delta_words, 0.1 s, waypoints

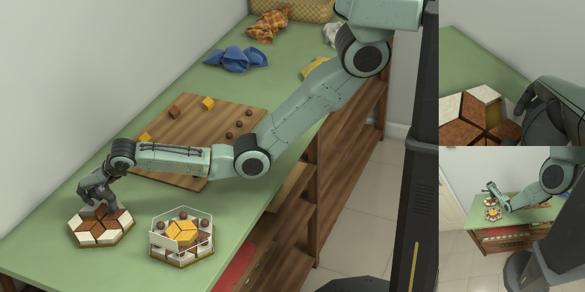R -449 1181 1372, 0 100 0, -85 0 53, 26, tips 23 25 129, 22 87 130, 8 52 89, -13 48 79. Base. Camera 1996, -5 58 81, 100 8 0

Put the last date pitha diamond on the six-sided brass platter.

R right 20 up 20 away 60 tipaway 0 open 1t500500500i500500500m500500499r500500500 B500500500
